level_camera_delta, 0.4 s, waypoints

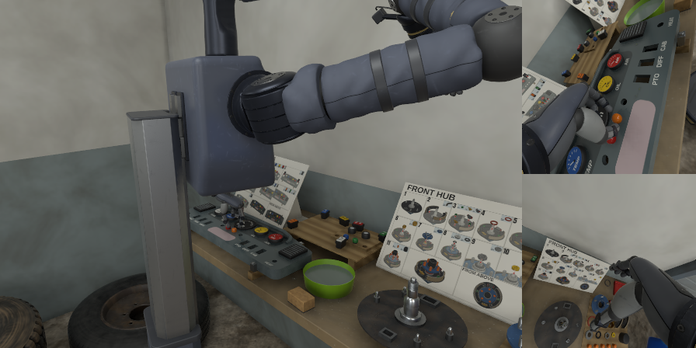R 386 54 862, 0 100 0, 91 0 41, 96, tips 15 -12 123, 21 106 124, 4 106 125, -13 107 122, -28 104 102. L -117 554 1292, 2 100 1, -100 2 10, 15, tips 15 -26 124, 15 -67 125, 6 -44 65, -10 -42 58, -22 -41 53. Base. Camera 1492, -1 27 96, 100 3 0

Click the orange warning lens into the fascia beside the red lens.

R501500499 L500492498500500500494t500496500i500504500m500500509r500502507l500502507 B500500500
